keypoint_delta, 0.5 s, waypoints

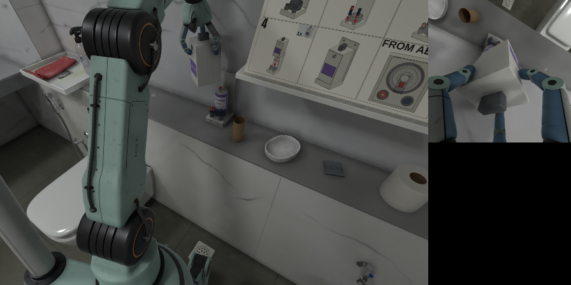R -42 320 773, 10 98 18, -82 -2 57, 77, tips 0 -55 146, 37 23 146, -35 20 146. Base. Camera 642, 0 71 70, 100 0 0

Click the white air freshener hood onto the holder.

R566530497471502559465498453t500526497i475485492m526480490 B500500500
